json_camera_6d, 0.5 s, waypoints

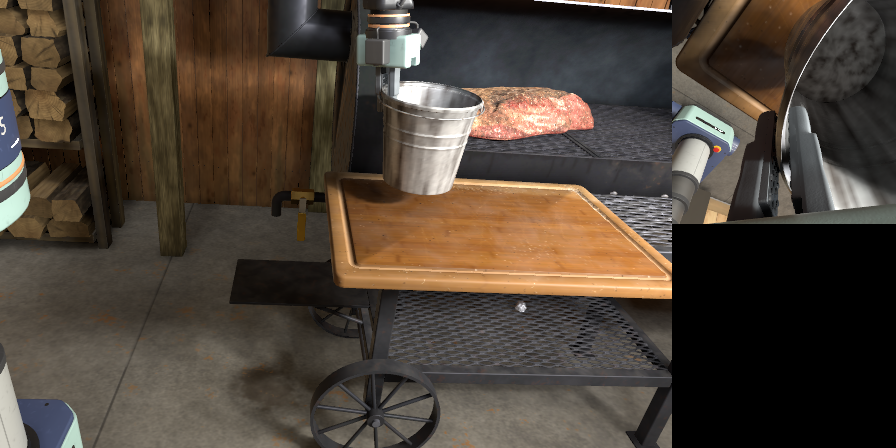R 82 -171 852, 2 91 41, 84 21 -50, 7. Camera 1174, 8 -88 -47
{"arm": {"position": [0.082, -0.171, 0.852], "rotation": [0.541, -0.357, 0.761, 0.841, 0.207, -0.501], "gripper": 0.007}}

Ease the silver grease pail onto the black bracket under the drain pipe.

{"arm": {"position": [-0.061, -0.184, 0.849], "rotation": [0.344, -0.414, 0.843, 0.939, 0.128, -0.320], "gripper": 0.000}}
